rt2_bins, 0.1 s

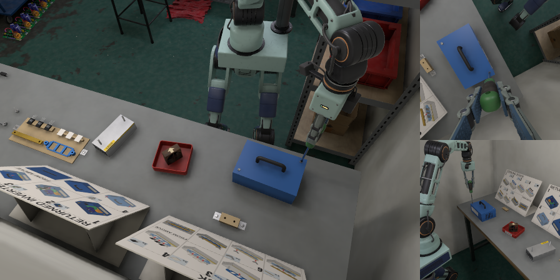R 526 231 244, 0 1 -100, -90 44 0, 30. Base. Camera 976 63 875, -52 -14 -84, -18 98 -5

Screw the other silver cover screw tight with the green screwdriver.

0 128 128 128 129 128 83 255 128 128 128
